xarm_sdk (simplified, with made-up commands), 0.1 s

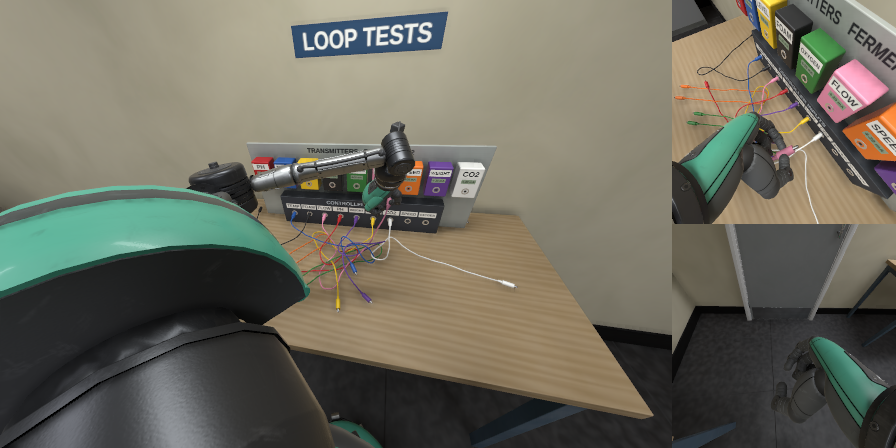R 420 -418 177, 38 26 -89, 26 -95 -17, 10, tips 18 29 106, 18 65 108, 7 43 74, -10 40 66, -22 39 59. L 506 389 192, 58 -13 -81, 39 -82 42, 0, tips 17 -35 106, 19 -56 109, 7 -45 62, -10 -43 56, -22 -42 51. Base. Head 51 37. Camera 87 68 559, 45 63 -64, 78 -62 -6
right.set_servo_cartesian([419.8, -417.7, 177.3, -169.2, -25.3, 10.7])
right.set_gripper_position(87)
right.move_thumb(17.7, 29.1, 106.4)
right.move_index(17.7, 64.6, 107.9)
right.move_middle(6.5, 43.4, 73.9)
right.move_ring(-9.5, 39.6, 65.9)
right.move_little(-21.7, 38.9, 59.4)
left.set_servo_cartesian([506.4, 389.2, 191.7, 152.7, -24.9, 37.9])
left.set_gripper_position(2)
left.move_thumb(16.6, -35.4, 106.0)
left.move_index(18.7, -56.0, 108.6)
left.move_middle(6.5, -45.3, 62.2)
left.move_ring(-9.9, -42.8, 55.6)
left.move_little(-21.5, -41.6, 50.9)
base.move(0.0, 0.0, 0.0)
head.move(51.5, 36.9)

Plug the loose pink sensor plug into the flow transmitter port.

right.set_gripper_position(88)
right.move_thumb(17.7, 28.8, 106.9)
right.move_index(17.6, 64.8, 108.3)
right.move_middle(6.5, 43.4, 74.1)
right.move_ring(-9.5, 39.7, 65.9)
right.move_little(-21.6, 38.8, 59.4)
left.set_servo_cartesian([502.7, 405.6, 190.1, 152.9, -22.4, 46.3])
left.set_gripper_position(0)
left.move_thumb(19.6, -53.1, 95.3)
left.move_index(22.1, -39.3, 97.1)
left.move_middle(6.5, -44.5, 62.8)
left.move_ring(-10.0, -43.1, 55.4)
left.move_little(-21.0, -41.1, 51.8)
base.move(0.0, 0.1, 0.0)
